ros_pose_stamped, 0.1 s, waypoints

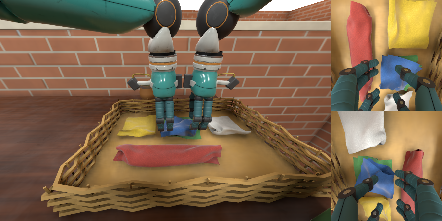R 477 -85 77, 8 3 -100, -100 -2 -8, 35, tips 0 -27 146, 12 25 147, -12 25 147. L 472 1 77, 8 -3 -100, 100 2 8, 35, tips 0 27 146, 12 -26 146, -12 -26 147. Base. Head 0 29. Camera 199 0 260, 88 0 -48, 0 -100 0
right_pose: {position: {x: 0.4766, y: -0.0855, z: 0.0771}, orientation: {x: -0.713, y: 0.700, z: -0.016, w: 0.040}}
right_gripper: {position: 0.0351}
right_thumb: {thumb_x: 0.0000, thumb_y: -0.0268, thumb_z: 0.1455}
right_index: {index_x: 0.0115, index_y: 0.0254, index_z: 0.1467}
right_middle: {middle_x: -0.0115, middle_y: 0.0253, middle_z: 0.1466}
left_pose: {position: {x: 0.4717, y: 0.0011, z: 0.0773}, orientation: {x: 0.700, y: 0.713, z: 0.017, w: 0.038}}
left_gripper: {position: 0.0351}
left_thumb: {thumb_x: 0.0000, thumb_y: 0.0266, thumb_z: 0.1456}
left_index: {index_x: 0.0115, index_y: -0.0255, index_z: 0.1464}
left_middle: {middle_x: -0.0115, middle_y: -0.0256, middle_z: 0.1467}
base: {forward: 0.0000, left: 0.0000, turn_left: 0.000}
head: {pan: -0.001, tilt: 0.500}

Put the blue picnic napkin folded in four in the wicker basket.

right_pose: {position: {x: 0.4753, y: -0.0871, z: 0.0899}, orientation: {x: -0.712, y: 0.700, z: -0.023, w: 0.047}}
right_gripper: {position: 0.0374}
right_thumb: {thumb_x: 0.0000, thumb_y: -0.0280, thumb_z: 0.1455}
right_index: {index_x: 0.0115, index_y: 0.0262, index_z: 0.1467}
right_middle: {middle_x: -0.0115, middle_y: 0.0269, middle_z: 0.1466}
left_pose: {position: {x: 0.4707, y: 0.0022, z: 0.0896}, orientation: {x: 0.698, y: 0.714, z: 0.024, w: 0.048}}
left_gripper: {position: 0.0369}
left_thumb: {thumb_x: 0.0000, thumb_y: 0.0278, thumb_z: 0.1456}
left_index: {index_x: 0.0115, index_y: -0.0257, index_z: 0.1463}
left_middle: {middle_x: -0.0115, middle_y: -0.0268, middle_z: 0.1467}
base: {forward: 0.0000, left: 0.0001, turn_left: 0.000}
head: {pan: -0.001, tilt: 0.494}
